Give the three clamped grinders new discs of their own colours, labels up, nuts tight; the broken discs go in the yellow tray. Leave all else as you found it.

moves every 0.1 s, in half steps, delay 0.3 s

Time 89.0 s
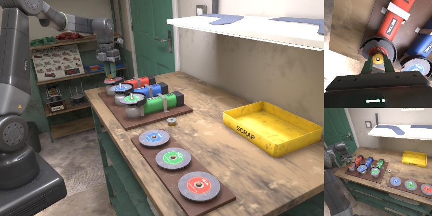C525 R433590547500600500583500444029e385498475

hold
hold
R499498499500506500500
R499498499500544500500
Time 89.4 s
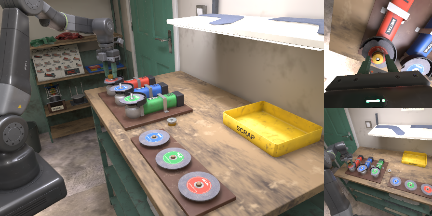C525 R433590547500600500582500443041e385498475

R500498497500586500500
R500500497500608500500
R500500497500612500500
R499498499500612500500
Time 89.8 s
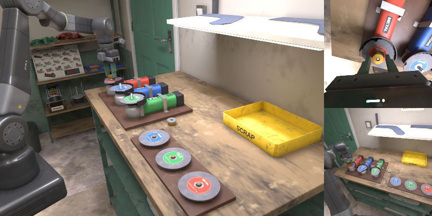C525 R433590547500600500560500420041e385498475

R499498499500612500500
R499498499500612500500
R500498497500612500500
R500498497500612500500
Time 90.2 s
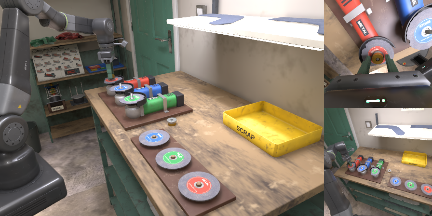C525 R433590547500600500483500402041e385498475

R500498497500612500500
R500498497500610500500
R499498499500610500500
R499498499500612500500
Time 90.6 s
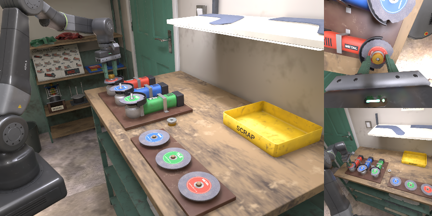C525 R433590547500600500416500446041e385498475

R499500499500612500500
R500500497500612500500
R500498497500612500500
R500498497500612500500
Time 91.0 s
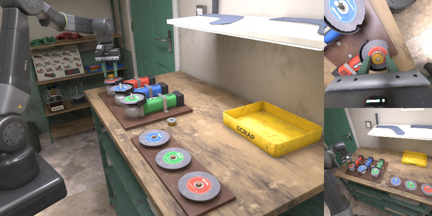C525 R432590547500600500403500524041e385498475

R500498497500612500500
R499498499500612500500
R499498499500612500500
R500498497501610499500
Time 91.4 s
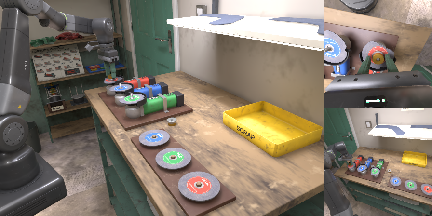C525 R433590547500600500452500588041e385498475

R500498497501604499500
R500498497501566501500
R499500499501524501500
R500500497500504500500
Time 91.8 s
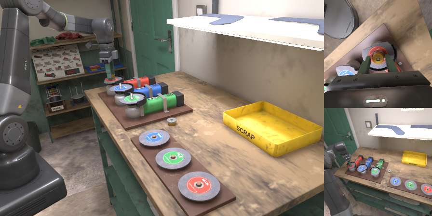C525 R433590547501600500529500596041e385498475

R499498499500500500460
hold
hold
R500498497
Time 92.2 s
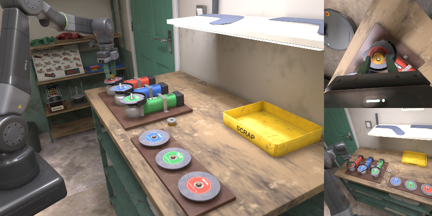C525 R432590547500600500540500592041e385498475

hold
hold
R500498497500492500500
R500498497500454500500
R500498497500414500500
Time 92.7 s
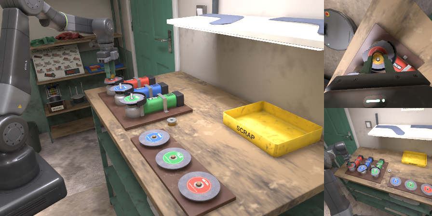C525 R433590547500600500539500592030e385498475

R500498497500394500500
R500498497500388500500
R500498497500388500500
R500498497500388500500
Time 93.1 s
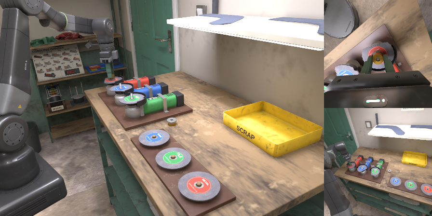C525 R433590547500600500488500599030e385498475

R500498497500388500500
R500498497500388500500
R500498497500388500500
R500498497500388500500
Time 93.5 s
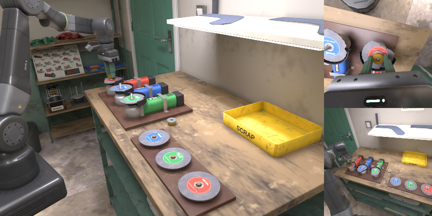C525 R433590547500600500419500559030e385498475

R500498497500388500500
R500498497500388500500
R500498497500388500500
R500498497500388500500
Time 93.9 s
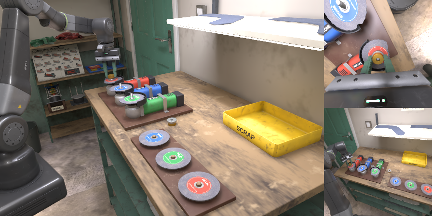C525 R433590547500600500402500481030e385498475

R500498497500388500500
R500498497500388500500
R498498496500388500500
R498498496500388500500
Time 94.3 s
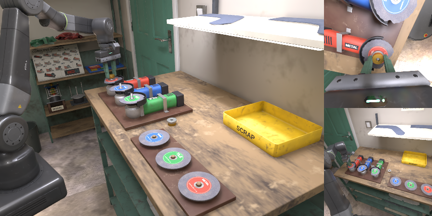C525 R433590547500600500447500415030e385498475

R498498496500388500500
R498498496500388500500
R498498496500390500500
R498498496500396500500
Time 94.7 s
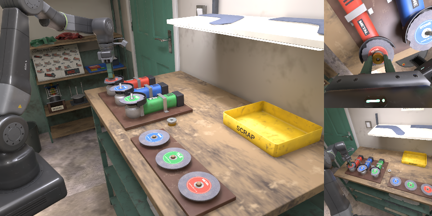C525 R433590547500600500526500403030e385498475

R498498496500434500500
R498498496500474500500
hold
hold
